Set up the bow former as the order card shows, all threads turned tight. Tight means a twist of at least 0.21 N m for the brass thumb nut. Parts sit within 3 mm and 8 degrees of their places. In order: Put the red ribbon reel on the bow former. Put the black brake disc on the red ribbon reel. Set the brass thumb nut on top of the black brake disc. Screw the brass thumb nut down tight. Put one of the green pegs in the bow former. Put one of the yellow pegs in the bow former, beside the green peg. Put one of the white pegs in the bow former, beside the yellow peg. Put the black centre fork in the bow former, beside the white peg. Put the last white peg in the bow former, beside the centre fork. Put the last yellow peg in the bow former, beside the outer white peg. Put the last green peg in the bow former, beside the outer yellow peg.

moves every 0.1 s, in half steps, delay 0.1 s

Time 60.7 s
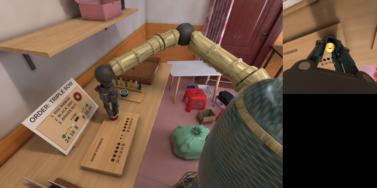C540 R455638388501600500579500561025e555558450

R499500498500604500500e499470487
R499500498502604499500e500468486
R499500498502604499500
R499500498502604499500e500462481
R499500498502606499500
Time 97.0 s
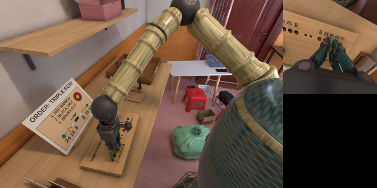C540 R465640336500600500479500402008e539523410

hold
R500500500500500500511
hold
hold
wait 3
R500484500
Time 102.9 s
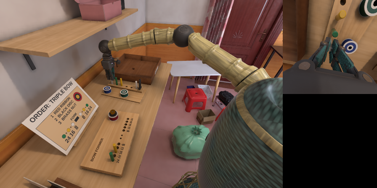C540 R439640476500600500468500405008e554561451

hold
hold
R500482500
R502466499e507488500
R502454492500502500500e508480497
R505454482e511476498
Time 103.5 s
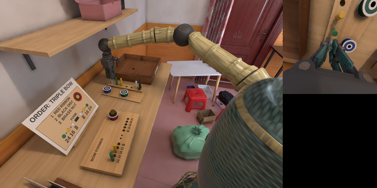C540 R439636476500600500468500405008e555559450

R512460459500504500500
R518470436500504500500
R525484417500506500500
R529496405499506498500e529460500
R532502401499506498500e526466500
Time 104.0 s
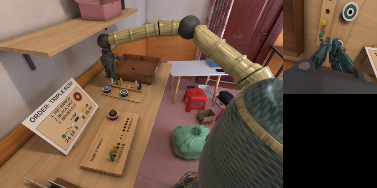C540 R442627463499600501464500407008e560549450

R532502401499506498500e522466498
R533500400497506499500e520464494
R536496401498506501500e518462491
R539494401499506498500e519462488
R537490402499506498500e512464485
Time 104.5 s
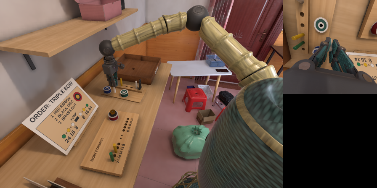C540 R451628436499600501459500409008e567538449

R537492402497506499500e511464484
R535490404497506499500e507464481
R533490403499506498500e501466476
R529492398499506498500e494468473
R524494397500506500500e489468469
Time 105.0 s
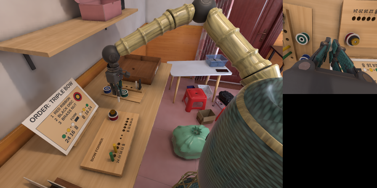C540 R461625409500600500454500411008e569527443

R519496397500506500500e482470464
R512498397497506499500e474474460
R508500397497506499500e469478456
R505502397500506500500e465480453
R505504397500506500500
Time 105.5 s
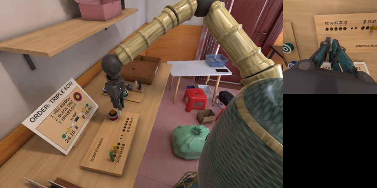C540 R466625378500600500448500415008e561518430

R505506397498506501500
R504508400497506499500e460486445
R504514407499506498500e461494451
R504518421500504500500e465498456
R503522446
